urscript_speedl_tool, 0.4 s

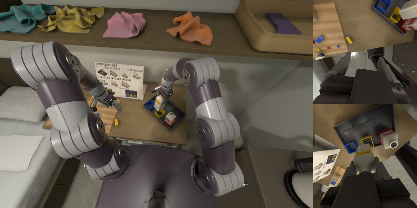R 37 653 473, -16 99 4, 58 13 -81, 55. L -253 604 373, 17 99 3, 89 -14 -43, 82. Base. Camera 904, 0 84 55, 100 0 0

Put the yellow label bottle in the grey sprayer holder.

speedl(in_tool([0.002, -0.007, 0.092, -0.30, 0.17, -0.34]), a=5) # right
rq_move(133) # right
speedl(in_tool([-0.090, -0.100, 0.013, 0.30, -0.13, -0.68]), a=5) # left
rq_move(31) # left
set_base([0.000, 0.000, 0.000])
